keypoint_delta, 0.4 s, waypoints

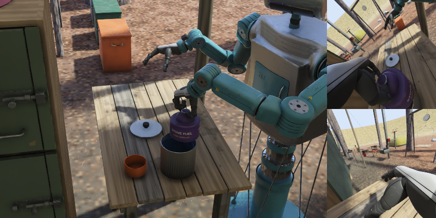R -20 783 1638, -50 62 -61, -77 0 63, 96, tips 15 -12 123, 21 106 124, 4 106 125. L 92 756 1191, 2 100 2, 69 0 -72, 15, tips 18 -25 107, 17 -66 108, 6 -45 63. Base. Camera 992, 1 53 85, 100 -2 0

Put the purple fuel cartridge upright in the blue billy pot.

R500500500501499500500499498i500500500 L482508487486500508506500488t501486493i503517491m500500500 B500499500
